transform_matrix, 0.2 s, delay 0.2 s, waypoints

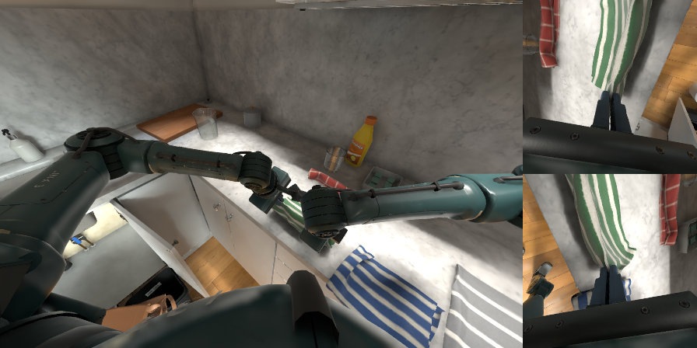R 379 -93 1019, 41 -24 -88, 75 -47 47, 2. L 454 36 1018, 41 -23 -88, -75 46 -47, 4. Base. Head 12 42. Camera 111 17 1432, 73 15 -67, 21 -98 0
right matrix: 0.526 0.747 0.408 0.379 0.851 -0.467 -0.241 -0.093 0.011 0.473 -0.881 1.019; gripper: 0.002
left matrix: -0.511 -0.754 0.413 0.454 -0.860 0.456 -0.232 0.036 -0.013 -0.473 -0.881 1.018; gripper: 0.004
base: 0.000 0.000 0.000
head: 0.209 0.733

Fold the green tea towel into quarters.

right matrix: 0.525 0.745 0.411 0.355 0.851 -0.465 -0.244 -0.077 0.009 0.478 -0.878 0.994; gripper: 0.004
left matrix: -0.510 -0.751 0.419 0.430 -0.860 0.453 -0.236 0.051 -0.013 -0.480 -0.877 0.993
head: 0.211 0.733
